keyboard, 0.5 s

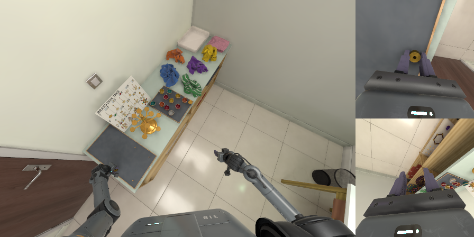R 288 843 80, -4 94 34, -99 -1 -10, 46. L -510 1054 -38, 0 100 0, -53 0 -85, 29. Base. Head -6 69. Camera 1078, 0 93 36, 100 0 0

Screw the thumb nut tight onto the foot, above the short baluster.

L> d9 r56 w15 q4 x28
